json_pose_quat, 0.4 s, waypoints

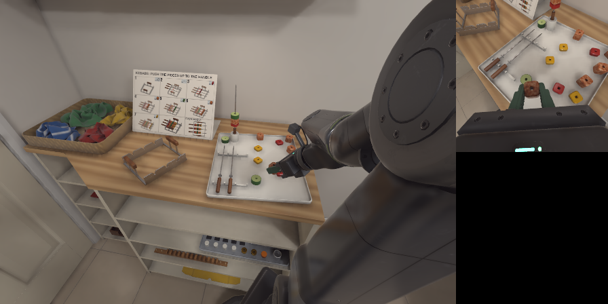R 357 237 223, 11 66 -75, 99 -16 1, 28. Base. Head 40 39. Camera -105 54 673, 60 49 -63, 64 -77 0
{"arm": {"position": [0.357, 0.237, 0.223], "rotation": [0.229, -0.711, -0.607, -0.274], "gripper": 0.028}, "base": [0.000, 0.000, 0.000], "head": [0.691, 0.681]}

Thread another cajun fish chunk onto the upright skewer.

{"arm": {"position": [0.392, 0.305, 0.283], "rotation": [0.243, -0.683, -0.637, -0.261], "gripper": 0.018}, "head": [0.689, 0.681]}
